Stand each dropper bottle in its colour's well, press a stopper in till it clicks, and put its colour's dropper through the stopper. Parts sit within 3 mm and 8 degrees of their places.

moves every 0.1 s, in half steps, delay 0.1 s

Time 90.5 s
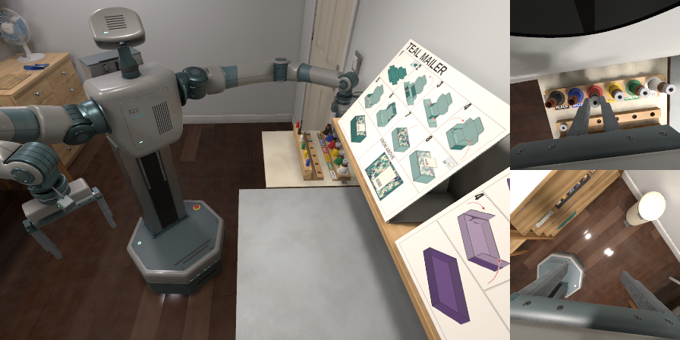C542 R386659356500600500428500431128e303574361 L596691528500600500504500400024e528630579

hold
L500502502
L500510502
L500522502
L498530500
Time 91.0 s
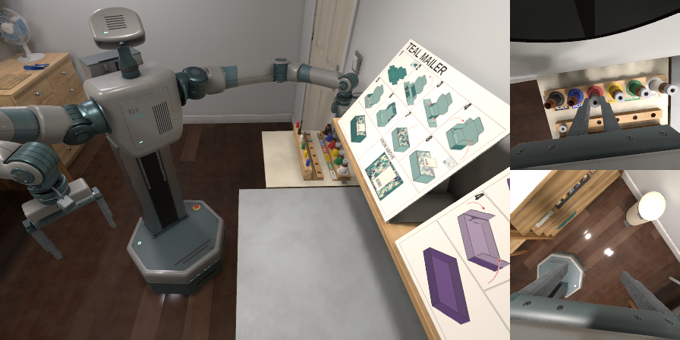C542 R386659356500600500428500431128e303574361 L596693529500600500504500400024e528631579

L498534500
L498534500
L498536500
L498532500
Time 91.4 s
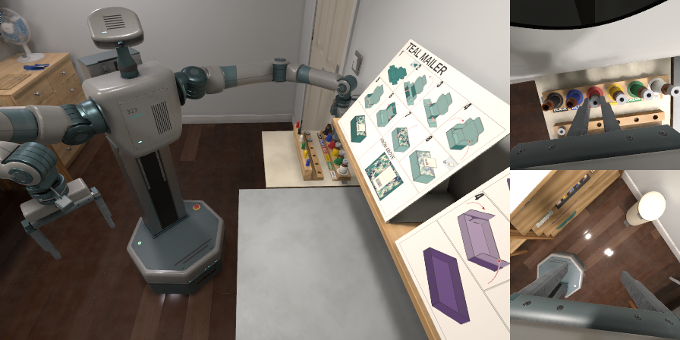C542 R385659356500600500428500431128e303574361 L596695529501600500504500400024e528631579

L498512500
L498492500
L498480500
L498474500
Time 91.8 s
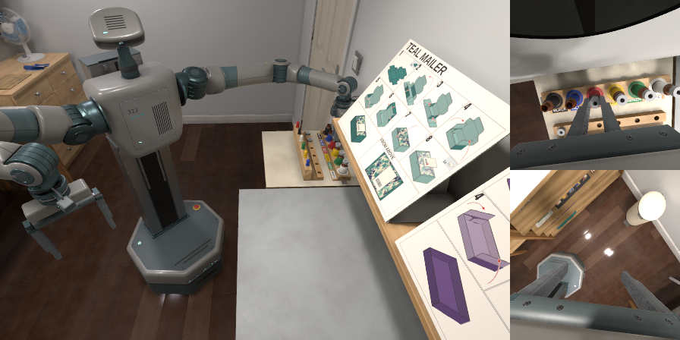C542 R386659356500600500428500431128e303574361 L597695528500600500504500400024e528631579

L496474502
hold
hold
hold
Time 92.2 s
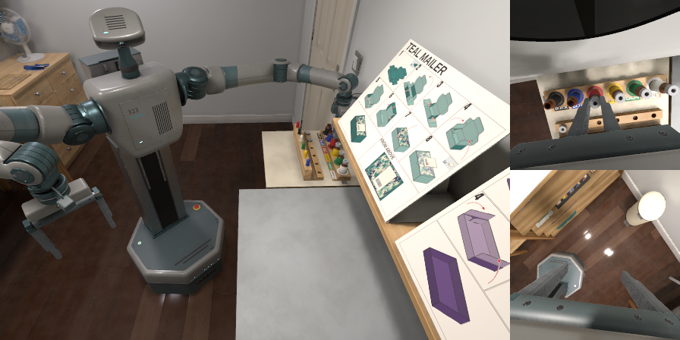C542 R386659356500600500428500431128e302574361 L596692529500600500504500400024e528631579

hold
L498512500
L498522500
L498522500
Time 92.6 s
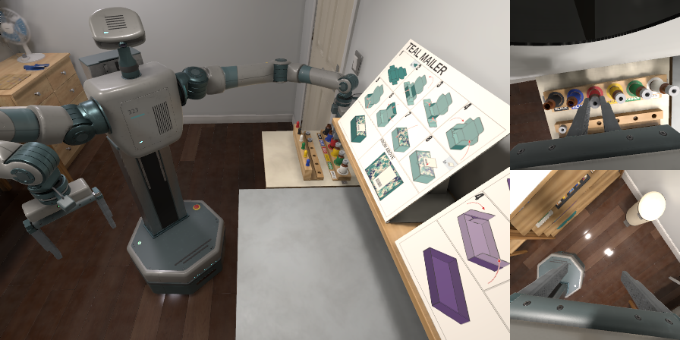C542 R386659356500600500428500431128e303574361 L596694529500600500504500400024e528631579

L498512500500500500515
hold
hold
L498498500
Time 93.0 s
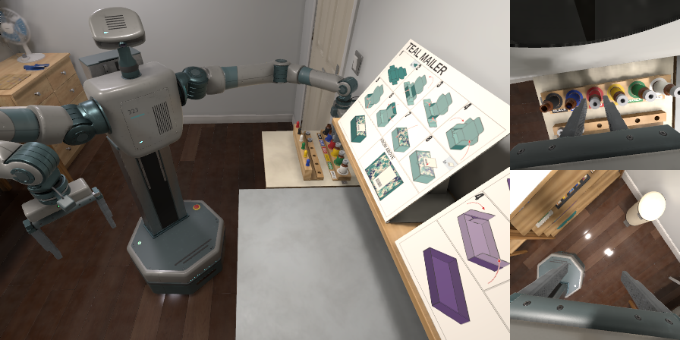C542 R386659356500600500428500431128e303574361 L596696528500600500504500400039e528632579

L498494500
L494472502
L486452506
L470450516
L450468527
